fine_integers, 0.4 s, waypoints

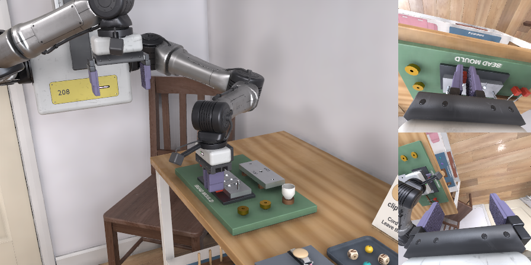R 592 24 324, 0 0 -100, 0 -100 0, 94. L 595 222 53, 0 0 -100, -100 -3 0, 11. Camera 1488 -138 527, -89 33 -33, 36 93 -5
59155,2422,32412,-31416,-2,3,9400,59532,22234,5330,22561,-21857,32,1091

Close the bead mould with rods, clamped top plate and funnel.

59154,2431,32418,-31415,-2,1,9400,59520,22514,5117,22567,-21860,38,41
